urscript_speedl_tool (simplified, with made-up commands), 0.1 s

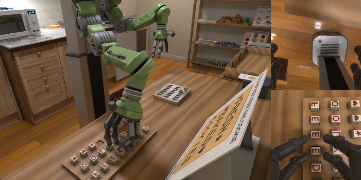R -59 424 456, -28 89 -37, -80 0 60, 25, tips 18 -21 146, 18 20 147, -18 20 147, -18 -20 147. L 157 358 1225, 0 100 0, -46 0 -89, 126, tips 18 74 147, 18 -74 147, -18 -74 147, -18 74 147. Base. Camera 486, -1 46 89, 100 2 0

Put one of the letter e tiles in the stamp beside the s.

right: speedl(in_tool([0.014, -0.001, 0.009, 0.00, 0.00, 0.00]), a=5)
right: rq_move(205)
right: set_thumb([0.000, 0.000, 0.000])
right: set_index([0.000, 0.000, 0.000])
right: set_middle([0.000, 0.000, 0.000])
right: set_ring([0.000, 0.000, 0.000])
left: speedl(in_tool([0.000, 0.000, 0.000, 0.00, 0.00, 0.00]), a=5)
left: rq_move(0)
left: set_thumb([0.000, 0.000, 0.000])
left: set_index([0.000, 0.000, 0.000])
left: set_middle([0.000, 0.000, 0.000])
left: set_ring([0.000, 0.000, 0.000])
set_base([0.000, 0.000, 0.00])
